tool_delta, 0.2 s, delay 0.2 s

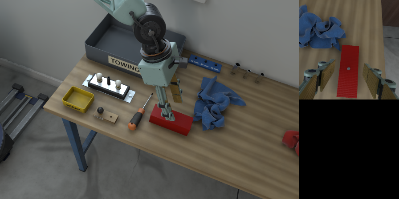R 174 710 476, 38 91 -15, -39 2 -92, 74. Camera 825, 10 81 57, 99 -12 0

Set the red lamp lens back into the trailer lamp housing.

R503500502500501494500
